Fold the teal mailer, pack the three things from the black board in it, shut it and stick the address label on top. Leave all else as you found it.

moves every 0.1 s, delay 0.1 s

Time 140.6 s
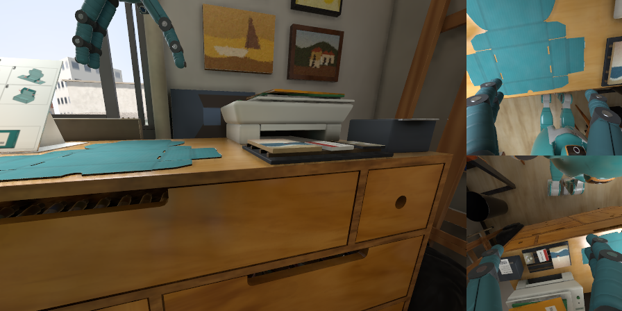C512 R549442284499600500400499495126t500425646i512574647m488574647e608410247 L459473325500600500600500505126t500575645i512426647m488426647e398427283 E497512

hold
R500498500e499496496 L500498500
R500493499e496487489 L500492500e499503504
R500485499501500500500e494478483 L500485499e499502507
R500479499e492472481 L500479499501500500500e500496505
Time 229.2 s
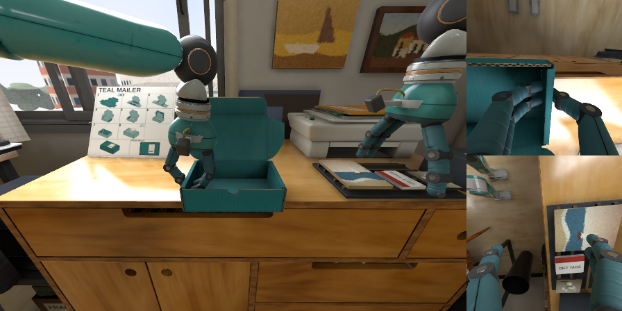C523 R578534321500600500504500600126t500425646i512574647m488574647e622480260 L477548325486599501401486502004t500513644i512492644m488492644e420477290 E500523

Rt500499500i500501500m500501500
Rt500493496i500507497m500507497
Rt500483490i500517491m500517491
Rt500477483i500524485m500524485
Rt500479483i500522485m500522485
Rt500487488i500514489m500514489
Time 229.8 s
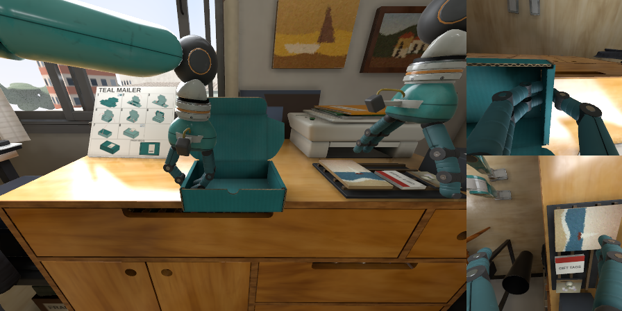C523 R578534321500600500504500600126t500404632i512595635m488596635e622480260 L477548325486599501401486502004t500513644i512492644m488492644e420477290 E500523

Ri500507494
hold
hold
B503500500
B514500500
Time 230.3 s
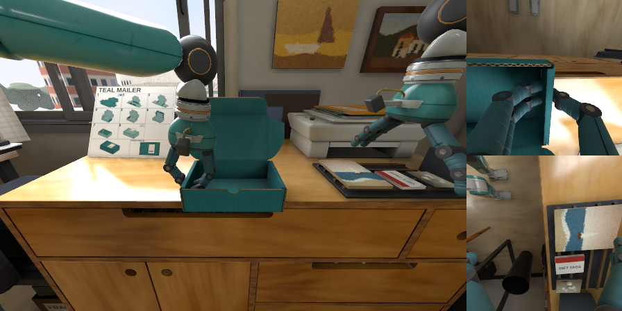C523 R578534321500600500504500600126t500398626i512602629m488602629e622480261 L477548325486599501401486502004t500513644i512492644m488492644e420477290 E500523

B528500500
B537500499
B535500499
R500501500 B522500500
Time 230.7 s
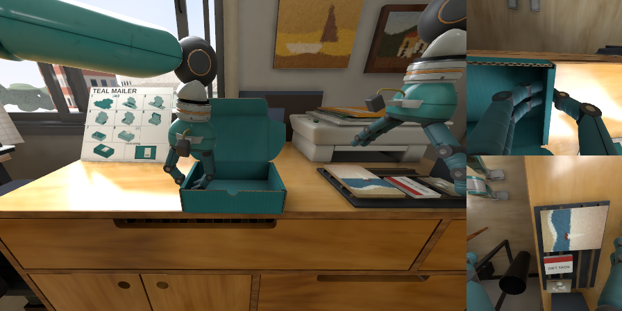C523 R578534321500600500504500600126t500398626i512602629m488602629e622480262 L477548324486599501401486503003t500513644i512492644m488492644e420477291 E500523

hold
hold
hold
hold
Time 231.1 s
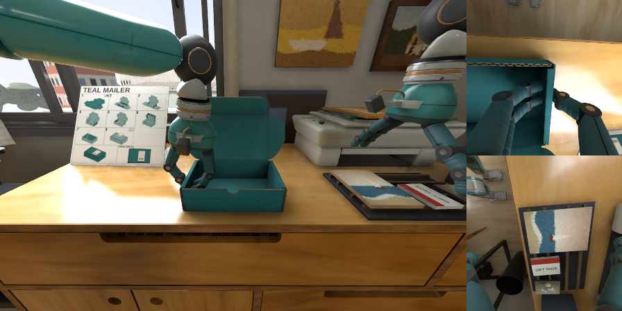C523 R578534321500600500504500600126t500398626i512602629m488602629e622480261 L477548325486599501401486502004t500513644i512492644m488492644e420478290 E500523

hold
hold
hold
R499506504t500504504i500495503m500495503 L500499500t500480490i500514493m500514493
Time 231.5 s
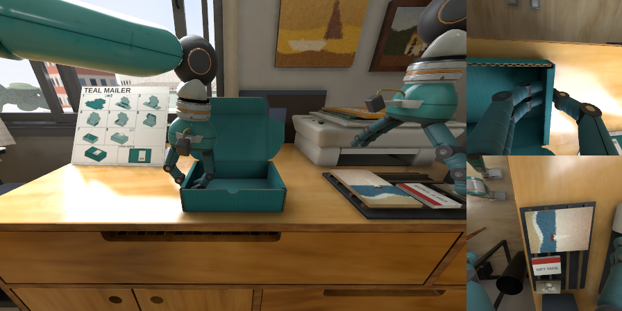C523 R578534321500600500504500600126t500398626i512602629m488602629e622480260 L477548325486599501401486502004t500513644i512492644m488492644e420477290 E500523

R499511508500499500500t500512510i500487508m500487508 Lt500493497i500505498m500505498
R499513509t500512510m500487508 L500499501t500501500i500499500m500499500
R499513508500499500500i500494504m500494504 L499498500t500502500i500498500m500498500
R499514508500499500500t500507504i500496502m500496502 L499498500t500503500i500497500m500497500
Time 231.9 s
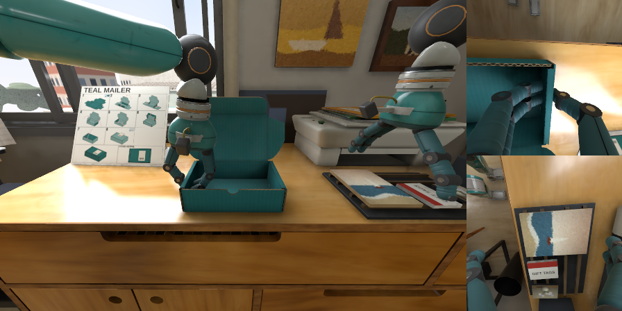C523 R577538324500600500503500600126t500408634i512591636m488591636e620483262 L477548325486599501401486502007t500515644i512491645m488491644e420477290 E500523

R499513509500499500500t500503502i500496503m500496503 L500496500t500503500i500496500m500496500
R499513509500499500500t500506504i500493504m500493504 L500485499t500511500i500488501m500488501
R499513508500499500500t500514507i500487506m500487506 L499472498t500510501i500488502m500488502
R499512506t500500501i500498501m500498501 L495468498t500507501i500490502m500489502
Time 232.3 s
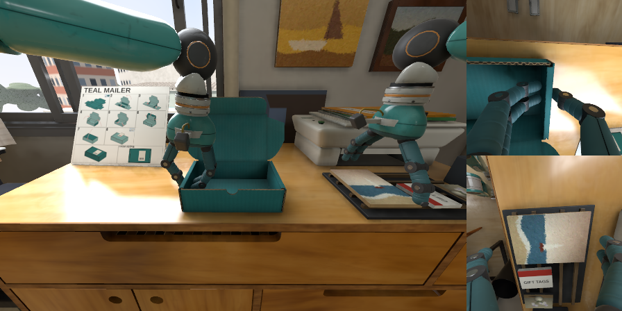C523 R577544328500600500502500600126t500414638i512586639m488586639e617486264 L477543324486599501401486502021t500521644i512484645m488484645e419474290 E500523

R499511504t500507504i500493504m500493504 L492471500i500494501
R500511502t500493497i500505498m500505498 L488475502
R500510500m500504498 L486477503
R500507500 L491486502m500499500
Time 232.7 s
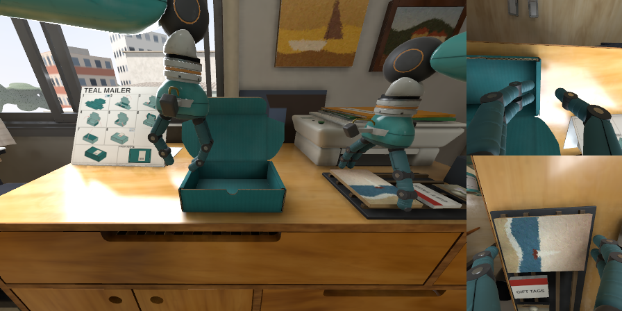C523 R577549329500600500502500600126t500417641i512582641m488582641e616488265 L473530325486599501401486502033t500526645i512476647m488476646e414468289 E500523

R500504500
Rt500499499
hold
hold
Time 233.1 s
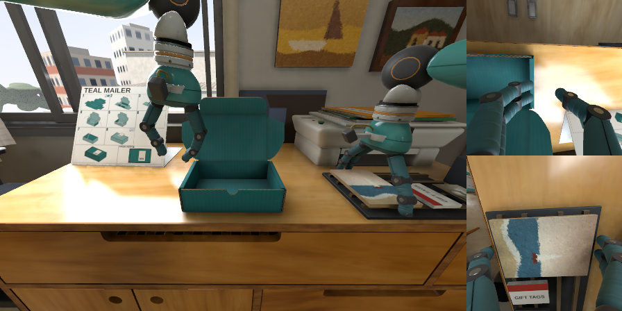C523 R577550329500600500502500600126t500413638i512585639m488585639e616489265 L471528325486599501401486502034t500526645i512475647m488475646e414467289 E500523

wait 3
L500501499
L499501498
hold
hold
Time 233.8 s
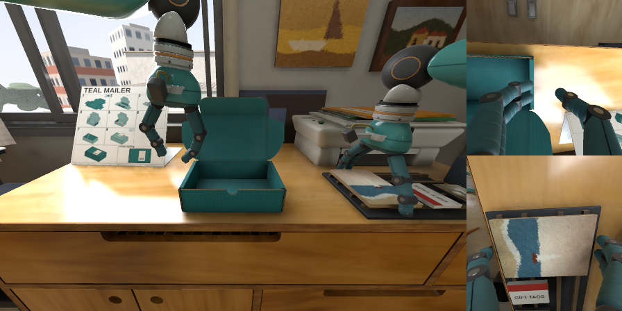C523 R577550329500600500502500600126t500413638i512585639m488586639e616489265 L471528325486599501401486502034t500526645i512475647m488475646e414467288 E500523

hold
R500501500t500507504i500494504m500494504 L495496503501509496500
R500502500t500511507i500489507m500490507 L489492506502518493500
Rt500511507i500489507m500489507 L485490507503521491500
R500501499t500510504i500489504m500489504 L486490508503521491500e474495487
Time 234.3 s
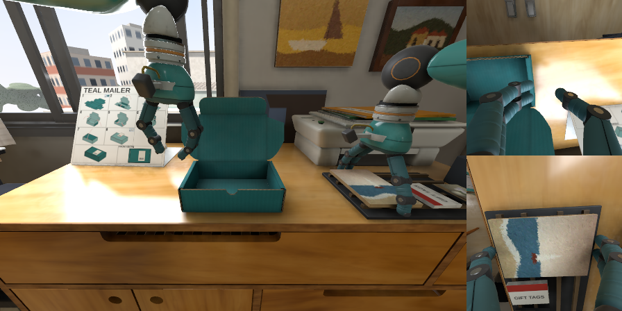C523 R577551329500600500502500600126t500420643i512579643m488580643e616489265 L468526326493600505402493519034t500526645i512475647m488475646e406467285 E500523

Rt500500499i500499500m500499500 L487490509503521491500
Rt500503501i500497501m500498501 L489490511503521492500
Rt500507503i500495502m500496502 L491491512503521492500
Rt500509504i500493503m500493503 L493491514503521491500
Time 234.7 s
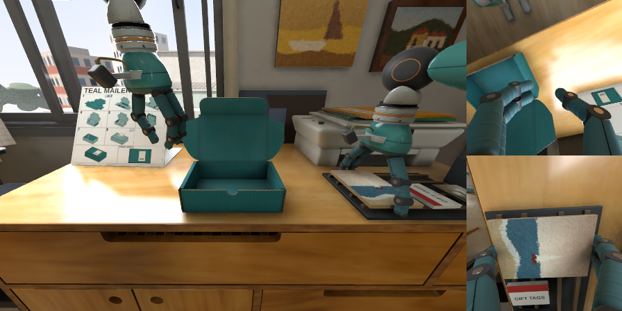C523 R577551329500600500502500600126t500420642i512578644m488578644e616489265 L464523330507599509411502545034t500526645i512475647m488475646e399466282 E500523

R500499500t500511505i500491504m500491504 L495493516503521491500
R500496500 L497493516504521492500
R500489499t500510504 L499493516504522492500
R498481498500498500500m500492503 L500493517503522491500
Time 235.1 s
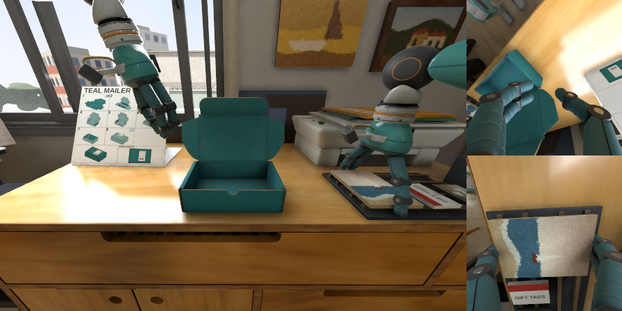C523 R577550329500600500502500600126t500421644i512577645m488577645e616488265 L462519337525597508433511574034t500526645i512475647m488475646e396468279 E500523

R490475497500493500500 L500494517503521491500
R483473496500487500500 L500494518503521492500
R477476493500483500500 L501494518504521492500
R475481491499481500500 L501493517504521491500
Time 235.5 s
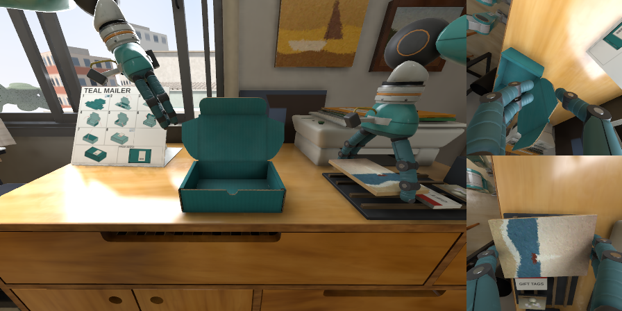C523 R572539327500600501488499599126t500422643i512577645m488577645e615484267 L462516345539592501462515591034t500526645i512475647m488475646e401471282 E500523

R473487488499481500500 L501494517504521492500
R472490486499481500500 L501494518504521492500
R471492486500481500500 L501495514503517494500
R471493487500481500500 L500496510502512496500
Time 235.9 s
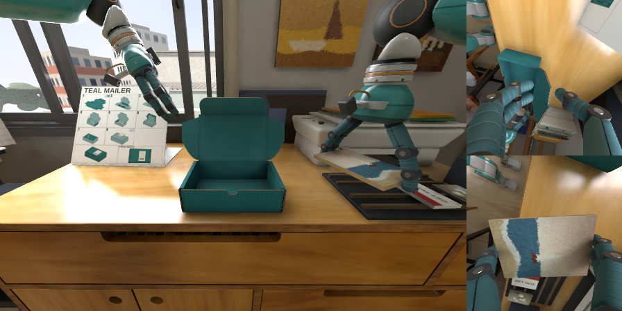C523 R561534323500600500463500593126t500422643i512577645m488577645e613483269 L463513351549587493490514599034t500526645i512475647m488475646e409472286 E500523

R470495489499481500500e488498511 L500498505501506498500
R468496492499481501500
R467498497499481501500
R467499501500481500500
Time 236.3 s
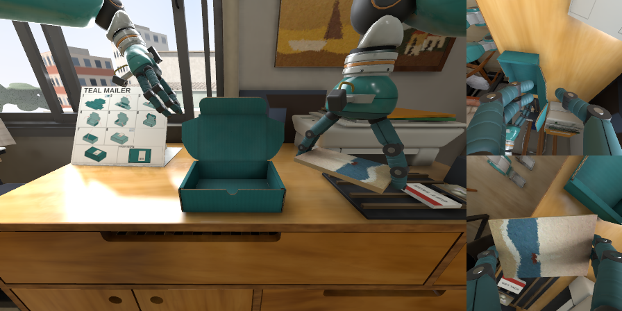C523 R546531318500600500435500576126t500422643i512577645m488577645e605483275 L463512354551585489502512599034t500526645i512475647m488475646e415470289 E500523

R468501503500481500500
R468502504500482500500
R467501505500481500500
R467501505500481500500
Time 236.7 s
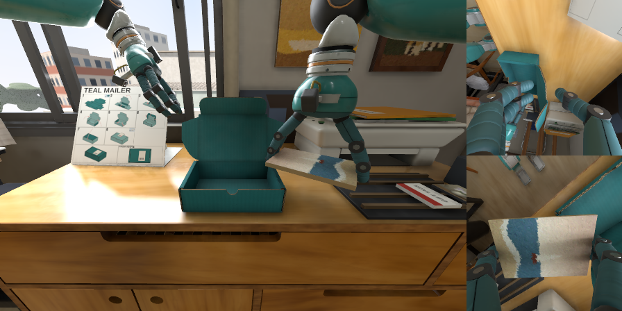C523 R532531319500600500416500555126t500422643i512577645m488577645e594484282 L463512354551585489501512599034t500526645i512475647m488475646e415470289 E500523

R467501505500481501500
R468502505500481501500
R468502507500481500500
R468502510500482500500
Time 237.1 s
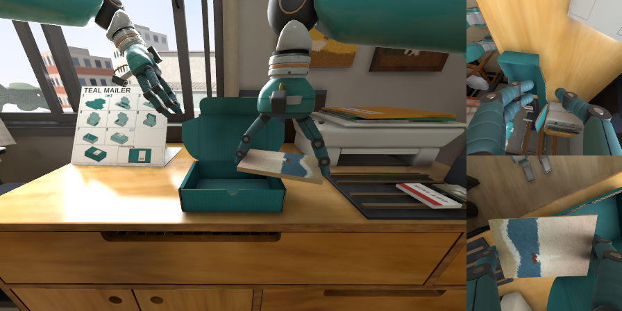C523 R517532321500600500404500528126t500422643i512577645m488577645e581483287 L463512354551585489501512599034t500526645i512475647m488475646e415470289 E500523

R468503513500482500500
R470503515500483501500t500511504i500492503m500493502
R474503514500490501500
R479503511501497500500
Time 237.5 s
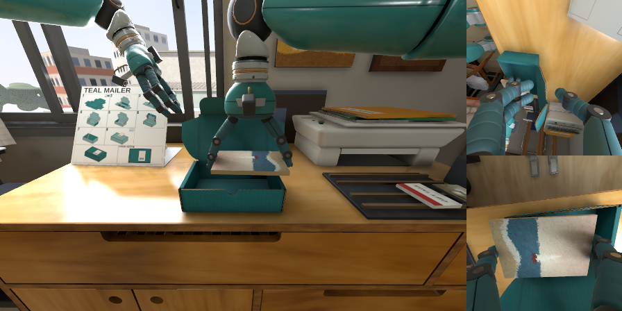C523 R505533326500600499400500505126t500422643i512577645m488577645e571482290 L463512354551585489501512599034t500526645i512475647m488475646e415470289 E500523

R488502507
R496500502
hold
hold
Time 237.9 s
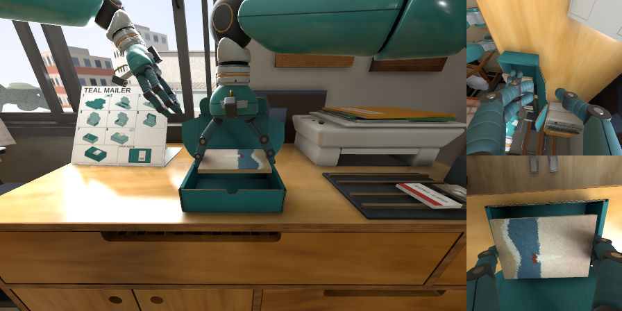C523 R499534329500600500400500502126t500422644i512577645m488577644e564482291 L463512354551585489501512599034t500526645i512475647m488475646e415470289 E500523

R499508499
R498517498
R498526498
R499529500e498511498
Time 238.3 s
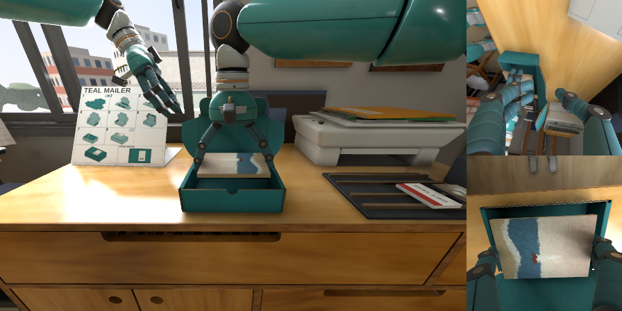C523 R499539329500600500400500502126t500422644i512577645m488577644e563485290 L463512354551585489501512599034t500526645i512475647m488475646e415470289 E500523

R500526500
R501520500
R500513500
R500509500
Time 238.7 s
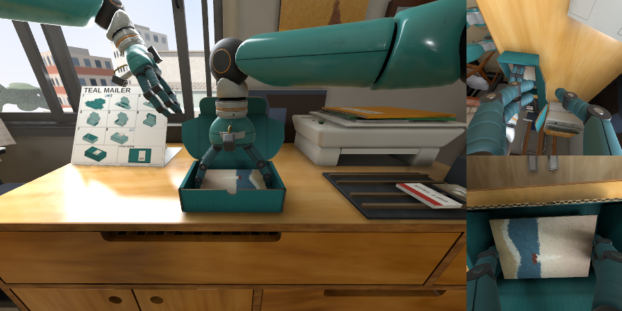C523 R499549329500600500400500502126t500422644i512577645m488577644e563489289 L463512354551585489501512599034t500526645i512475647m488475646e415470289 E500523

R500505500
R500503500
hold
R500501500
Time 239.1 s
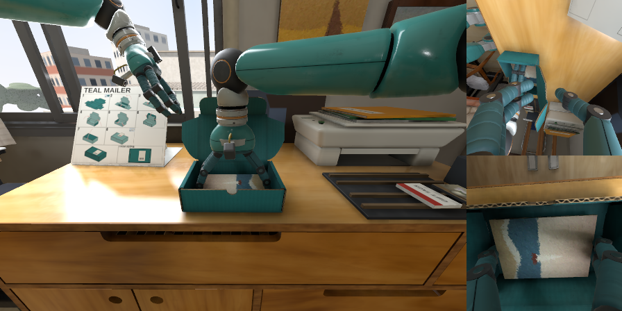C523 R499551329500600500400500502126t500422644i512577645m488577644e563490289 L463512354551585489501512599034t500526645i512475647m488475646e415470289 E500523

hold
hold
R500500500t500508503i500493503m500494503
R500499500t500503501i500498501m500498501
R500498500t500499500i500501500m500501500
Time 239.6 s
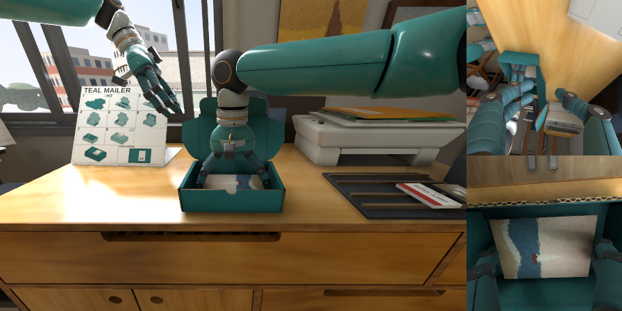C523 R499552329500600500400500502126t500422644i512578644m488578644e563490289 L463512354551585489501512599034t500526645i512475647m488475646e415471289 E500523

R500496500t500498499i500502499m500502499
R500489500
R500480500t500498498m500501499
R500466500t500498499m500499500
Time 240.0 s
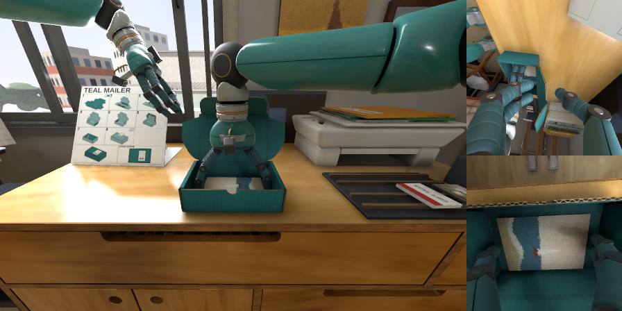C523 R499547329500600500400500502126t500420642i512580644m488579643e563488289 L463512354551585489501512599034t500526645i512475647m488475646e415470289 E500523

R500458500m500499500
R500470500m500501500
R500490500m500501500
R500499500t500501500
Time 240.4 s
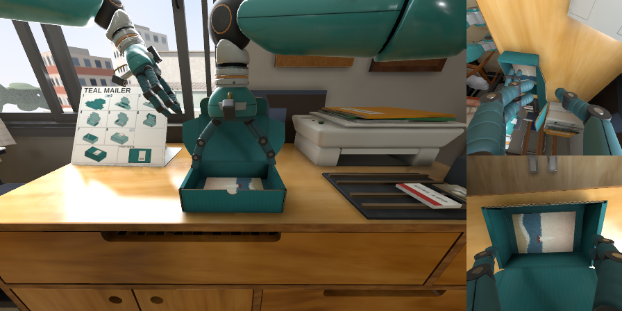C523 R499535329500600501400500502126t500418642i512580644m488579643e564482291 L463512354551585489501512599034t500526645i512475647m488475646e415470289 E500523

hold
hold
hold
R524497488t500503502i500494503m500496502
R549493478499501500500t500511504i500487503m500488503
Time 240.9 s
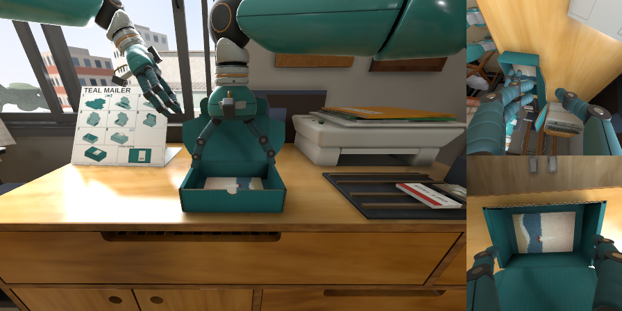C523 R500534328500600500400500502126t500419642i512580644m488580643e568482290 L463512354551585489501512599034t500526645i512475647m488475646e415470289 E500523

R562493480500509500500i500487503m500488503e563499487 L501500500
R564495486500518500500t500509502i500489501m500490502
R563499493499525500500i500488500m500487500
R563500498499529500500t500503500i500489500m500488500
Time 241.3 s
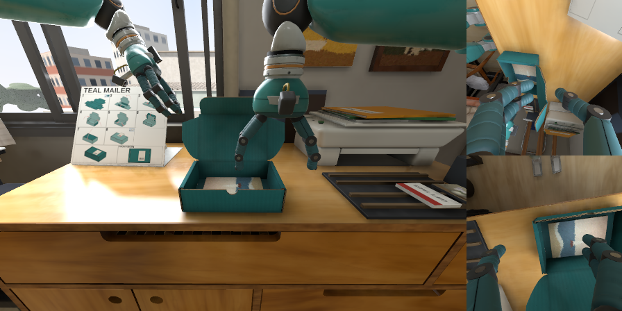C523 R526532321500600501402500520119t500431646i512565647m488567647e594482283 L463512354551585489501512599034t500526645i512475647m488475646e414470289 E500523

R565501500500530500500t500508500i500489500m500488500
R564501501500530499500t500510500i500495500m500495500
R564500501500531499500t500510500i500495500m500495500
R563500501500531500500t500508500m500496500
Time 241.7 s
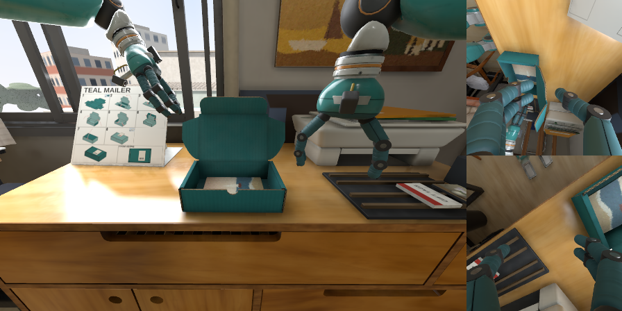C523 R550532321500600500418500557100t500438646i512554647m488555647e608482273 L463512354551585489501512599034t500526645i512475647m488475646e414470289 E500523

R563502500500530500500t500503500i500499500m500499500
R564503500500530500500t500506500i500492500m500492500
R564504499500531500500t500500499i500499500m500499500e524488471
R563506498500531499500t500503500e520488473
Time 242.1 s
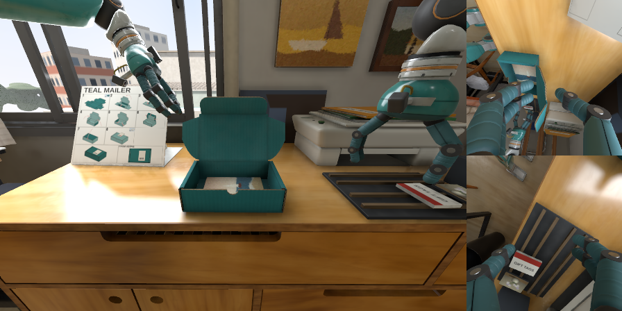C523 R582533321499600500457500590087t500446646i512550647m488550647e625477257 L463512354551585489501512599034t500526645i512475647m488475646e415470289 E500523

R562506498500530499500m500502500e517490476
R561507498500528500500t500502500
R554505498500520500500
R544503499500512499500
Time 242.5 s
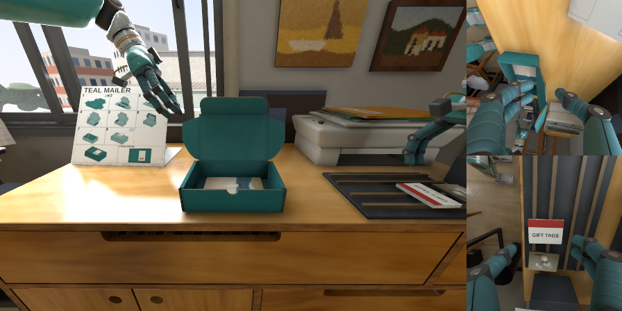C523 R609536320499600500499500600086t500447646i512551647m488551647e631473247 L463512354551585489501512599034t500526645i512475647m488475646e414470289 E500523

R526503499
hold
R500500500
hold
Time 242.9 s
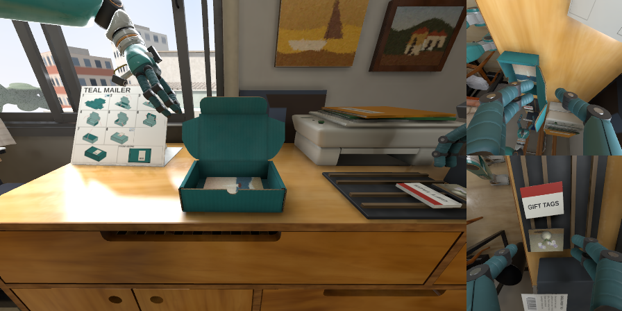C523 R618537320500600500506500600086t500448646i512551647m488551647e632473246 L463512354551585489501512599034t500526645i512475647m488475646e414470289 E500523

R500502500
R504514501
R507526502
R506526502
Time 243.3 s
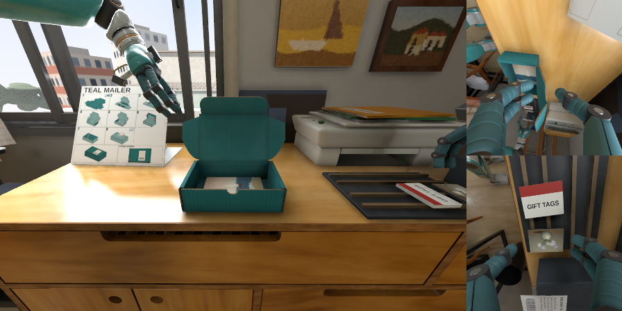C523 R620541320500600499506501600086t500448646i512551647m488551647e631476247 L463512354551585489501512599034t500526645i512475647m488475646e415470289 E500523

R503517502
R501512501501500500500
R500509500
R500506500
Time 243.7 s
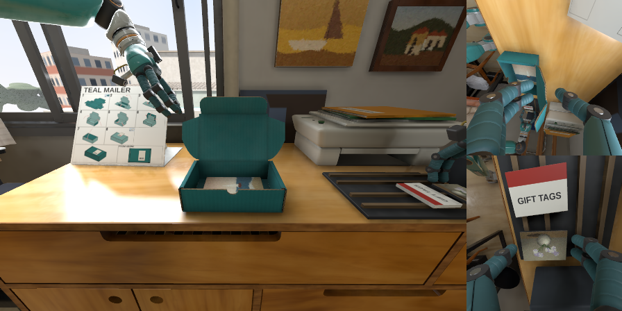C523 R621548320500600500506500600086t500448646i512550647m488551647e631479247 L463512354551585489501512599034t500526645i512475647m488475646e414470289 E500523

R500505500
hold
Ri500503500
Ri500504500
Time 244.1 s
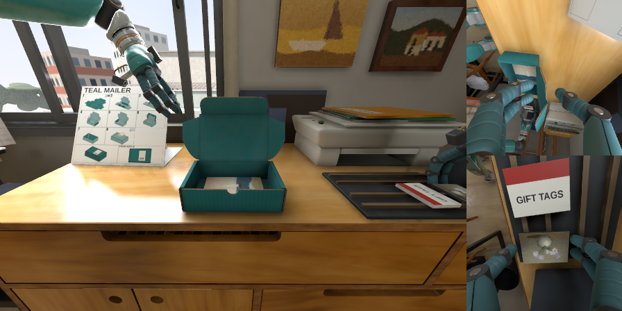C523 R621549320500600501506499600084t500448646i512548647m488550647e631479247 L463512354551585489501512599034t500526645i512475647m488475646e415471289 E500523

Rm500502500
Rt500505500i500497500m500496500
R500503501t500513500i500488500m500488500
Rm500488500
R500502500t500509500i500489500m500489500
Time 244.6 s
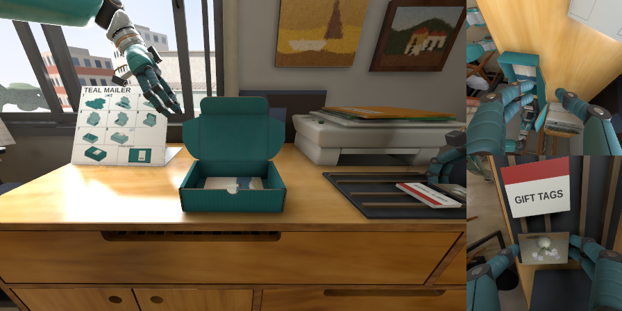C523 R621550321500600501506499600072t500455646i512544647m488544647e631479247 L463512354551585489501512599034t500526645i512475647m488475646e414470289 E500523

Rt500497500i500499500m500499500
Rt500502500i500497500m500497500
Rt500507500i500494500m500494500
Rt500509500i500493500
Rt500510499i500491499m500491499
R500500498i500490499m500490499
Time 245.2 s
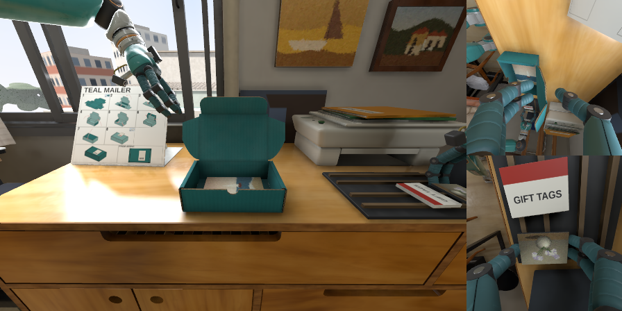C523 R621550321500600501506499600071t500455646i512543646m488543647e631479247 L463512354551585489501512599034t500526645i512475647m488475646e415470289 E500523

R500497498
R500490498t500510499i500491500
R497480498500499500500
R486472499500494500500
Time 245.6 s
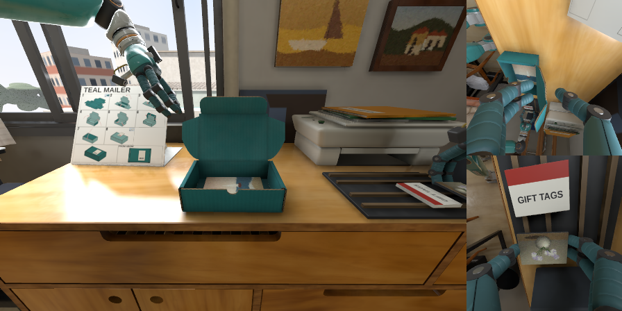C523 R620545320500600500506500600071t500455646i512542646m488542646e631477246 L463512354551585489501512599034t500526645i512475647m488475646e414470289 E500523

R473468501499488500500
R462476501499484500500
R455487499500482500500
R452494497500481501500e493500511
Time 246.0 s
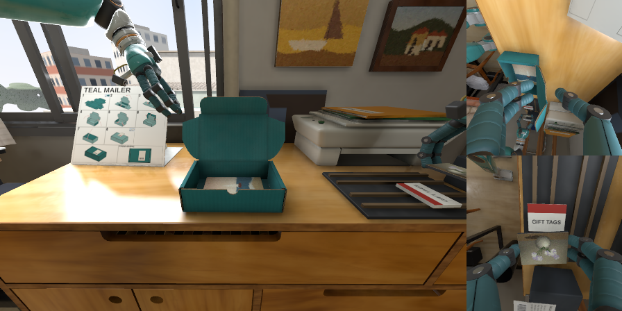C523 R605535320501600500484500599071t500455646i512542647m488542646e630475249 L463512354551585489501512599034t500526645i512475647m488475646e415470289 E500523

R453495496499481501500
R454496496499481500500
R453498496499481500500
R452496497500481501500
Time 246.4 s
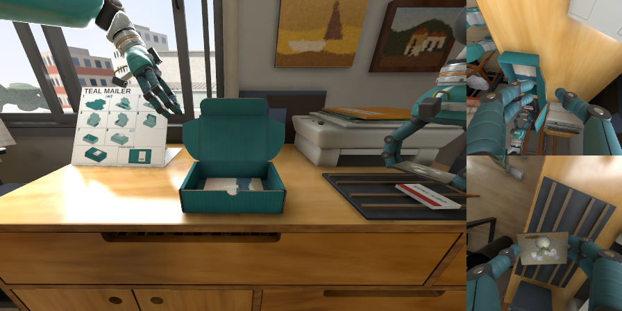C523 R584534318500600500456500590071t500455646i512542647m488542646e626477256 L463513354551585489501512599034t500526645i512475647m488475646e415471289 E500523

R452496497500481501500
R452497496500481500500
R453496496500481500500
R453496497500481501500
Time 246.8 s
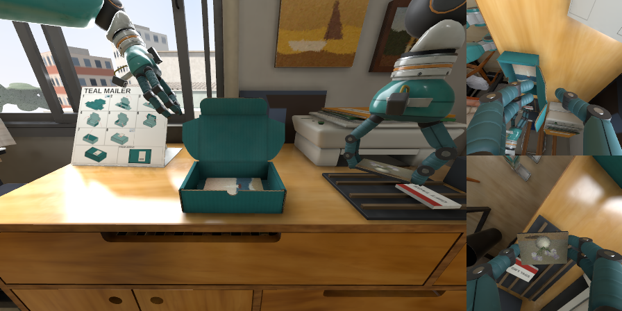C523 R563532317500600500432500573071t500455646i512542647m488542646e618480265 L463513354551585489501512599034t500526645i512475647m488475646e415471289 E500523

R453497498500481500500
R453499501500481500500e471502526
R452500503499481500500
R453501505499481500500
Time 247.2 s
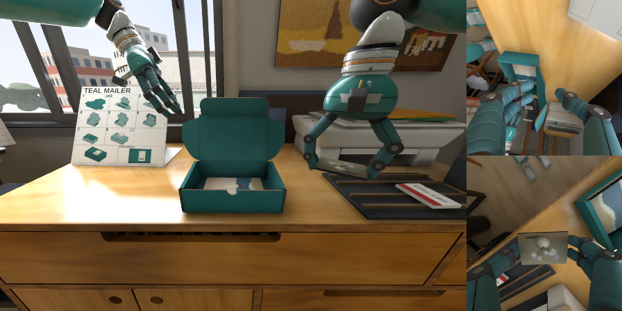C523 R545531317500600500416500554070t500455646i512542647m488542646e609481273 L463512354551585489501512599034t500526645i512475647m488475646e415470289 E500523

R452501506500481501500
R452502506500481501500
R453502507500481500500
R453503510501481500500
